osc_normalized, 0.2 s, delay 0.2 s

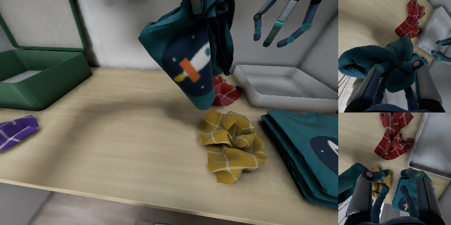R 533 -214 1028, 10 9 -99, -52 -84 -13, 40, tips 0 -27 123, 27 0 123, 0 27 123, -27 0 123. L 425 -25 1091, 21 -26 -94, 91 -31 29, 16, tips 0 16 120, 7 0 122, 0 -14 121, -11 0 119. Base. Head 5 42. Camera 160 8 1093, 74 7 -67, 9 -100 0

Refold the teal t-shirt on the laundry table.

[-0.062, 0.043, -0.006, -0.001, 0.004, -0.062, 0.37, 0.000, 0.000, 0.000, 0.000, 0.000, 0.000, 0.000, 0.000, 0.000, 0.000, 0.000, 0.000, -0.095, 0.111, -0.021, 0.031, 0.051, 0.146, 0.98, 0.000, 0.000, 0.000, 0.000, 0.000, 0.000, 0.000, 0.000, 0.000, 0.000, 0.000, 0.000, 0.000, 0.000, 0.000, 0.000, 0.000]
